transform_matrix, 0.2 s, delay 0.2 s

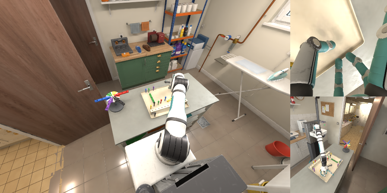R 671 -503 47, 24 -24 -94, -4 -97 24, 33, tips 0 -25 146, 113 -37 129, 15 20 147, -14 20 147, -113 -36 129. Base. Camera 13 154 933, 58 -24 -78, -39 -92 0
matrix: 0.970 -0.037 0.241 0.671 0.024 -0.969 -0.244 -0.503 0.243 0.242 -0.939 0.047; gripper: 0.033; thumb: 0.000 -0.025 0.146; index: 0.113 -0.037 0.129; middle: 0.015 0.020 0.147; ring: -0.014 0.020 0.147; little: -0.113 -0.036 0.129
base: 0.000 0.000 0.000

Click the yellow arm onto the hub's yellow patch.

matrix: 0.969 -0.036 0.246 0.679 0.026 -0.969 -0.245 -0.503 0.247 0.244 -0.938 0.064; middle: 0.014 0.020 0.146; ring: -0.014 0.020 0.146; little: -0.112 -0.036 0.130
